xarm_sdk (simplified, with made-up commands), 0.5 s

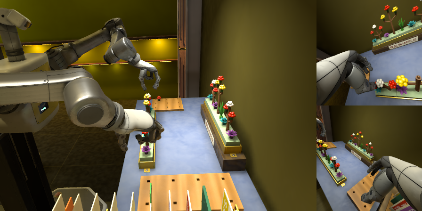R 569 -385 230, -6 33 -94, 91 40 8, 69, tips 12 9 134, 26 93 136, 7 93 135, -11 43 71. L 583 143 198, 0 0 -100, -90 -43 0, 36, tips 14 -25 134, 26 -77 136, 7 -77 135, -11 -43 71. Base. Camera 640 -918 586, -2 91 -42, 100 0 -5
right.set_servo_cartesian([568.9, -385.4, 230.4, 175.3, -19.1, 115.0])
right.set_gripper_position(562)
right.move_thumb(11.7, 8.6, 134.1)
right.move_index(25.8, 93.2, 136.0)
right.move_middle(6.7, 93.5, 135.4)
right.move_ring(-11.0, 43.2, 71.2)
left.set_servo_cartesian([582.6, 142.9, 197.8, 179.9, 0.1, -64.6])
left.set_gripper_position(292)
left.move_thumb(14.4, -25.0, 133.9)
left.move_index(26.1, -76.9, 135.6)
left.move_middle(7.0, -76.7, 135.0)
left.move_ring(-10.6, -43.5, 71.0)
base.move(0.0, 0.0, 0.0)

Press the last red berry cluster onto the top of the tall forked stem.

right.set_servo_cartesian([568.8, -386.1, 229.8, 175.3, -19.1, 115.0])
right.set_gripper_position(563)
right.move_thumb(11.3, 8.5, 134.1)
right.move_index(25.8, 93.3, 136.0)
right.move_middle(6.7, 93.4, 135.4)
right.move_ring(-11.1, 44.0, 70.7)
left.set_servo_cartesian([598.3, 254.4, 144.1, 179.9, 0.0, -67.8])
left.set_gripper_position(293)
left.move_thumb(14.5, -25.4, 133.9)
left.move_index(26.1, -77.0, 135.6)
left.move_middle(7.0, -76.1, 135.0)
left.move_ring(-10.6, -43.4, 70.7)
base.move(0.0, -0.1, 0.0)
